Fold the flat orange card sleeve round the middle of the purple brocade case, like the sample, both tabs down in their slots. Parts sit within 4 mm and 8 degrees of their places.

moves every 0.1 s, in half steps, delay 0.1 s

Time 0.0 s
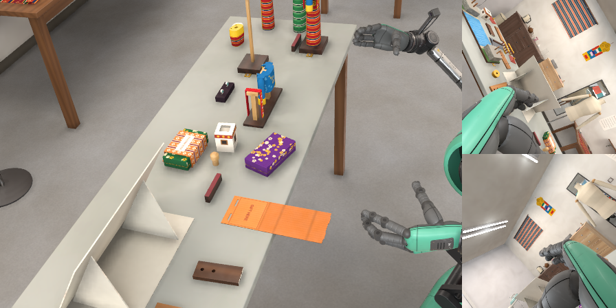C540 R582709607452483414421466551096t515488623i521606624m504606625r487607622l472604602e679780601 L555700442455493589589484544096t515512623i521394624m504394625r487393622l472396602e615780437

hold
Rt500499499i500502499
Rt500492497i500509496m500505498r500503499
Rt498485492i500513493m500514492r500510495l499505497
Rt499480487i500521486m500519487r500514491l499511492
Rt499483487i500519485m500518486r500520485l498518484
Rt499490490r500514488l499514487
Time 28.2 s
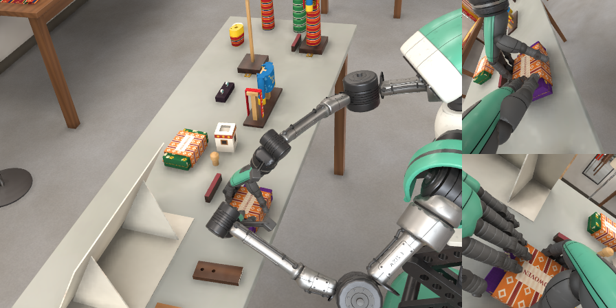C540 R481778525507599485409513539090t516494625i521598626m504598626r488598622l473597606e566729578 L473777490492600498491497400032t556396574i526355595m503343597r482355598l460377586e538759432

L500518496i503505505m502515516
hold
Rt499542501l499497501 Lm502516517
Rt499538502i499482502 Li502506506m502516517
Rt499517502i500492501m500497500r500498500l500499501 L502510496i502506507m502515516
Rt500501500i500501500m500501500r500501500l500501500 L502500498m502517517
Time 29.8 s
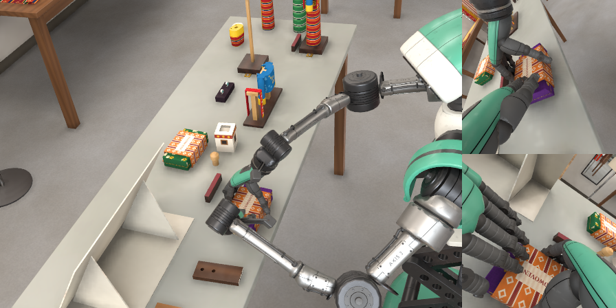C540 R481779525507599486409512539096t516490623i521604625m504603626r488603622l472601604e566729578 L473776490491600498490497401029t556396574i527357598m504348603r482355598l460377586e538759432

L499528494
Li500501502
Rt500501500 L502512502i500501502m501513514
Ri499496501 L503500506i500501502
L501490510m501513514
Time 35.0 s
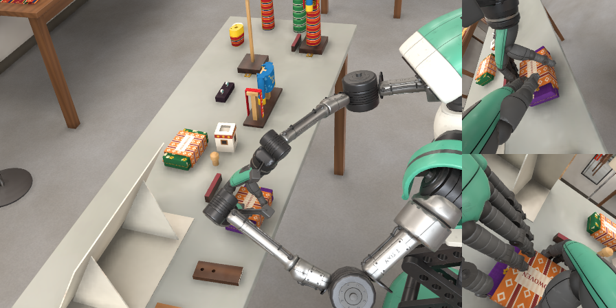C540 R481778525507599485409512539096t516488623i521599626m504608624r488609620l472606601e566729578 L473769490492600494490493401030t556396574i527356597m504347601r482355598l460377586e535756433

R505440506500500502500t499500500i500507498e499458514 L492466453
R518432517495500508500t499496498i501508497l500501500e508478545 L489470439e501466464
R541432532487500517500e526496588 L486468433e502460460
R560442545484502524500 L488470433e503462466
R569448548480502528500t500499499 L488470437e503460468
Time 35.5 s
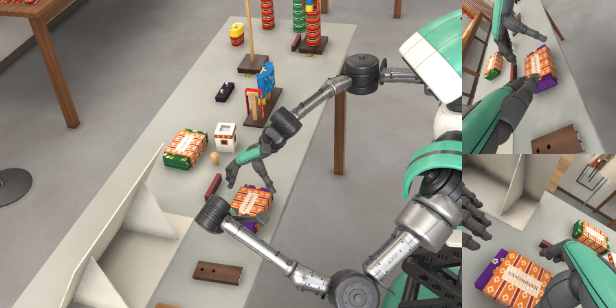C540 R487762529497598480408506539096t515485622i521605624m504609624r488610620l472608600e568722589 L469761476492600494490494401030t556396574i527356597m504347601r482355598l460377586e535749427

R566456546480500526500 L489472441e502466474
R560464541482500522500 L491478449
R547472532487500517500t501499500 L493484463
R532482521491500513500t500499500 L496490476e501484492
R517490511495500507500 L499494488e501486492
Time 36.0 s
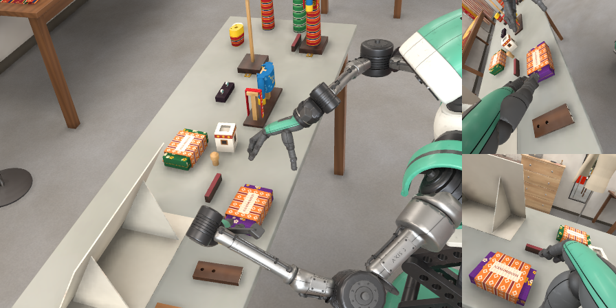C540 R501751539476591467409491540096t516485622i521604625m504609624r488610620l472608600e583725613 L467755463492600494490494401030t556396574i527356597m504347601r482355598l460377586e535742421

R506496503
hold
hold
L500498500
hold
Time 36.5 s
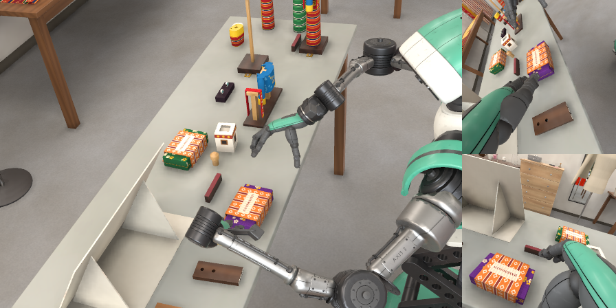C540 R503751540475590465409490541096t515484621i521604625m504609624r488610620l472608600e586726616 L466755462492599494490493401030t556396574i527356597m504347601r482355598l460377586e535740420

hold
hold
hold
hold
hold
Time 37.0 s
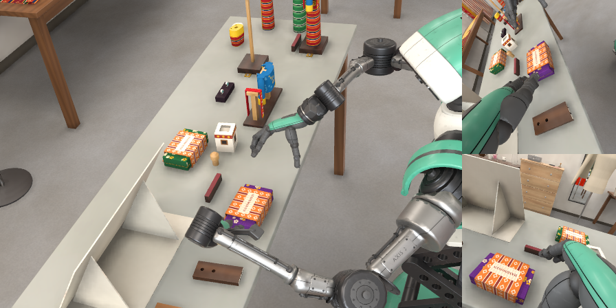C540 R503751540475590465409490541096t515484621i521604625m504609624r488610620l472608600e586726616 L466754462492599494490493401030t556396574i527356597m504347601r482355598l460377586e535740420

hold
hold
hold
hold
hold
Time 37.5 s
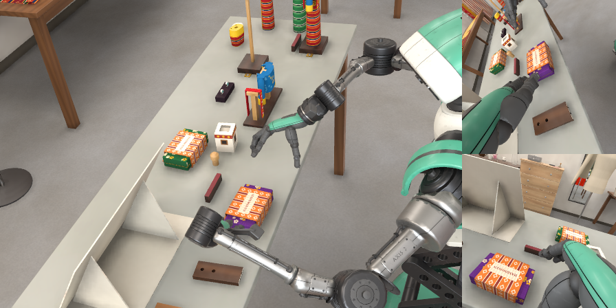C540 R503751540475590465409490541096t515484621i521604625m504609624r488610620l472608600e586726616 L466754462492599494490493401030t556396574i527356597m504347601r482355598l460377586e535740420

done
